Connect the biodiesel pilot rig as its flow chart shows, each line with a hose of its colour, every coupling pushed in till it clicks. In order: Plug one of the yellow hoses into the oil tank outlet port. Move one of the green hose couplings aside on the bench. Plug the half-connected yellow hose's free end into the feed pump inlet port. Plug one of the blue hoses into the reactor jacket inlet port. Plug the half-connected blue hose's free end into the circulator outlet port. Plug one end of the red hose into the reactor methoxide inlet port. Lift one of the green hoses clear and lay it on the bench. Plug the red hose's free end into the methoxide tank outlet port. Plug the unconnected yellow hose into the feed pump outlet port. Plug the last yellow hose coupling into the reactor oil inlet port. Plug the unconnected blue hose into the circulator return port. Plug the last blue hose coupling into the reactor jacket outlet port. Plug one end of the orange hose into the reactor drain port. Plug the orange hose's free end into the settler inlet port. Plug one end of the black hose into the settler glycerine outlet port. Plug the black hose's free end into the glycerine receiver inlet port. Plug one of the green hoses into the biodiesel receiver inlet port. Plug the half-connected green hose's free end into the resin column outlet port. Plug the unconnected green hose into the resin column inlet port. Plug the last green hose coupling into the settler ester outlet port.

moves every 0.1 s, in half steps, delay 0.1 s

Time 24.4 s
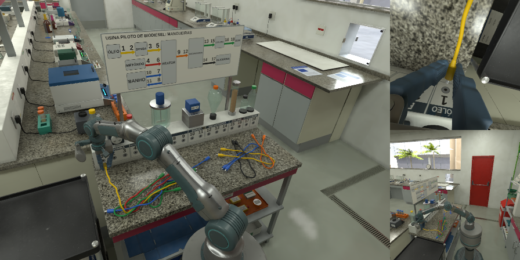C533 R391726492499600502409500458016e470640436

R487518531
R493508519
R500500509
hold
R503494499
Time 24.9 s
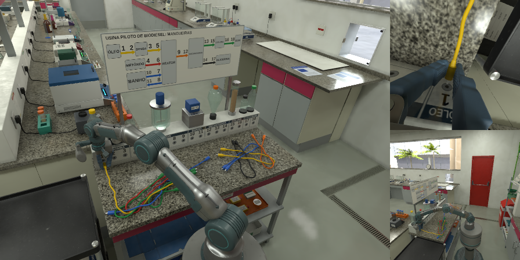C533 R389730498498600504410500457016e466649441

hold
hold
hold
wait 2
R503494499
hold
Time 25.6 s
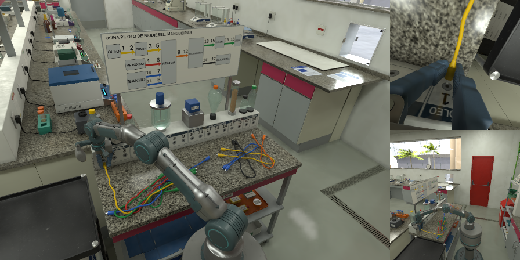C533 R389730498498600504410500457016e466649441

hold
hold
R500504500498498499500
R498510504495496497500
R496508507
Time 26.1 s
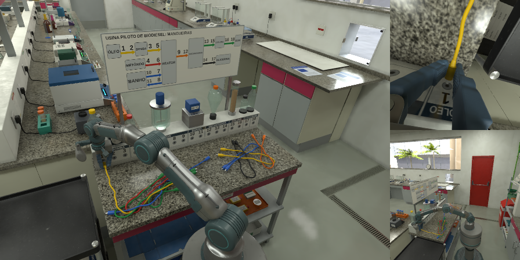C533 R388730498498600503410500456016e466650441

R497502510
R498496508
R499496511
R498490508
R497486510
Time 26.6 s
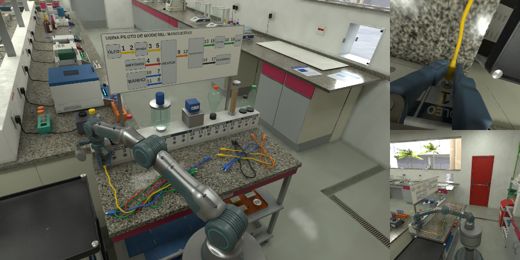C533 R387731500500600501411500455016e464657444

R497482510
R497478510
R497480510505498503500
R499486511
R499496506
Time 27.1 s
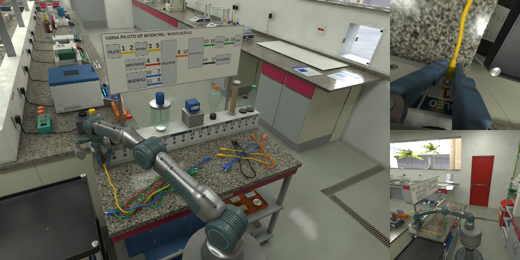C533 R387729501500600500411500455016e463659445

R500500504
R499500506
R500500509
R497500514
R495500518
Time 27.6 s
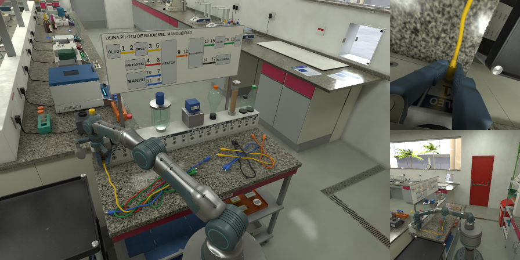C533 R386729502500600501411500455015e462661445

R495500518
R498500513
R498502508
R500502504
hold
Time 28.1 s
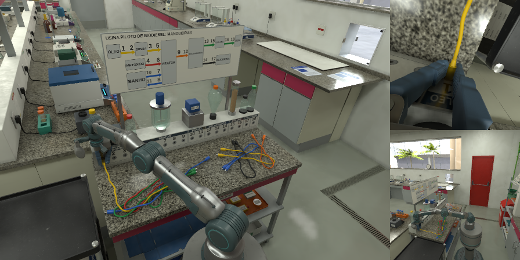C533 R386729503500600500411500455015e461666447

hold
hold
R502502501502500501511
R503502499
R504500497
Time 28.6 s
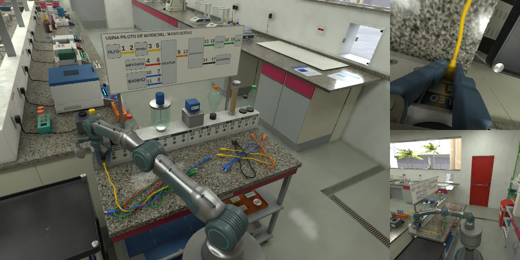C533 R385730503500600501410500455023e462664446

R502498496
R502496496
hold
hold
R505478489
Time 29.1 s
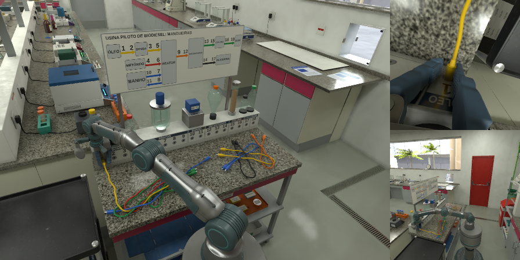C533 R385730503500600501410500455027e462663446

R509460482499496502500
R509446473499488502500
R509452469499480502500
R508464461499468502500
R510478457498456503500
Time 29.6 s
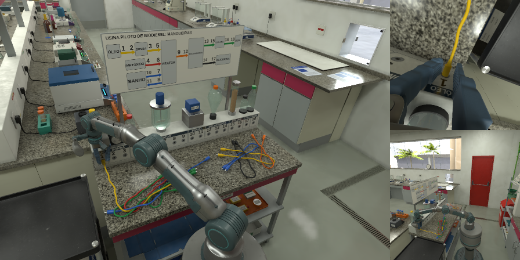C533 R386721498498600501416499446027e464654443

R508486450497444505500
R508488444495436506500
R507488441494432506500
R509488441495432504500
R509488442495432503500
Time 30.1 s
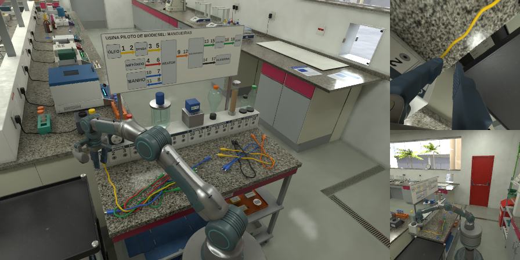C533 R388718485495600496455494411027e469641436

R509490442493432503500
R509490442492432502500
R510490442492432501500
R511488442492432500500
R510488445492434497500
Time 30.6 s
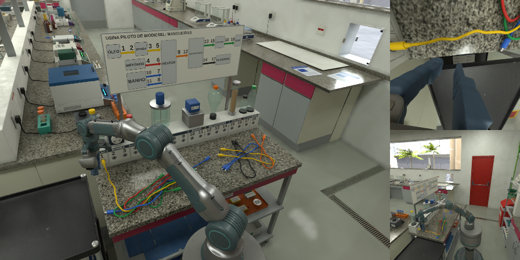C533 R389716470497599488515488402027e471634430

R510490449494440499500
R510492455494446498500
R509492462495456497500
R506492471497466498500
R505494479497476498500
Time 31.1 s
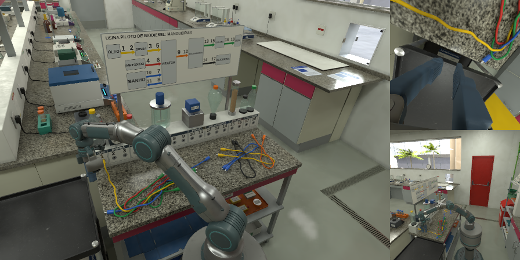C533 R391714459506598483559483421027e470633426

R505494484498482499500
hold
R504496496
hold
hold
hold
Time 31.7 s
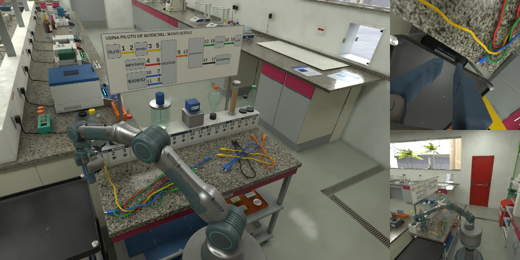C533 R391714456508598483567482428027e469633424

B500497500
B501487500
B503472500
B504458500
B505447500
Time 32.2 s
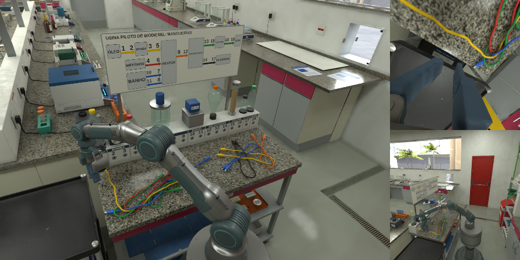C533 R398714459509598483567482428027e474633427

B505441500
B506438500
B506439500
B505444500
B504453500
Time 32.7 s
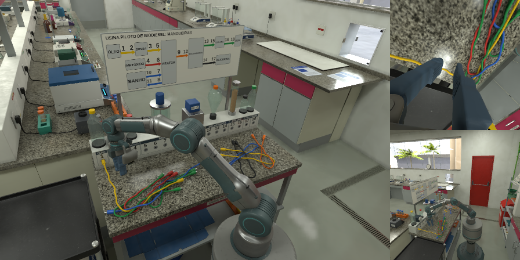C533 R426714472508598483567482428027e501633439

B503466499
B502481499
hold
hold
hold
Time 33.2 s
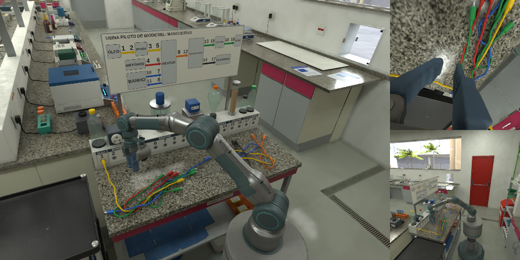C533 R437714477508598483567482428027e514633446

hold
hold
hold
hold
R513498501500512500500
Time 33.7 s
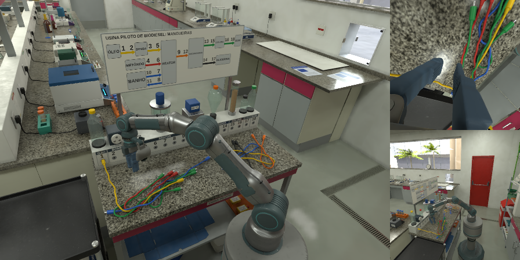C533 R437714477508598483567482428027e514633445

R521498504500524500500
R535500509500540500500
R542502511500554500500
R551502513499566502500
R555500516501570503500
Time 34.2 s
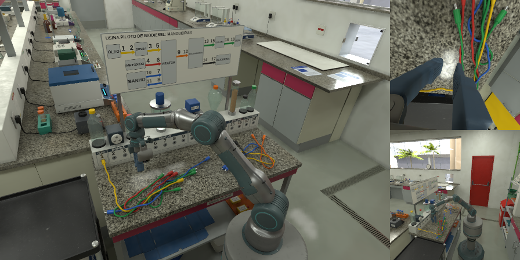C533 R444715479503598481540482410027e520627446

R556502515502570501500
R556502515500570500500
R555502516500570500500
R556502517500570500500
R557502518500570500500
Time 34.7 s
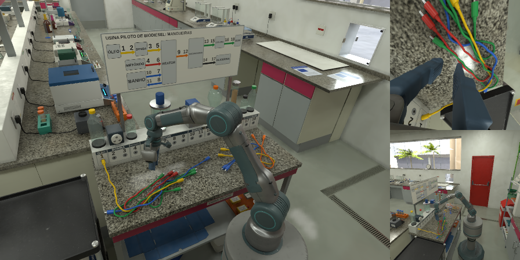C533 R457716484491598484478482404027e534617445

R557502517500570500500
R555502518500570500500
R557504518501570502500
R557504519501572502500
R558502518500572500500
